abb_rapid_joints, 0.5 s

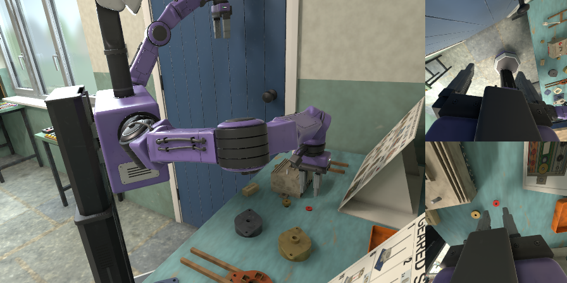R joints 115 61 59 100 -52 -94 28, 510 -323 71, 0 0 -100, 57 -82 0, 30. L joints 153 6 1 35 66 -162 68, 508 300 503, 0 0 -100, 0 -100 0, 94. Torso joints 671. Base. Camera 25 -925 543, 29 88 -37, 94 -34 -8
T_ROB_R: MoveAbsJ [114.6,61.3,58.7,100.4,-52.1,-94.0,28.2], vmax, fine, tool0;
T_ROB_R: g_MoveTo 29.5;
T_ROB_L: MoveAbsJ [153.2,5.7,1.1,35.5,65.8,-161.7,67.6], vmax, fine, tool0;
T_ROB_L: g_MoveTo 94.0;
Set_torso [671.3];
Set_base [0.0,0.0,0.0];

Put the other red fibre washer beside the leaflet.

T_ROB_R: MoveAbsJ [115.1,45.2,62.5,91.9,-43.3,-96.9,35.5], vmax, fine, tool0;
T_ROB_L: MoveAbsJ [153.3,5.7,1.1,35.6,65.7,-161.6,67.5], vmax, fine, tool0;
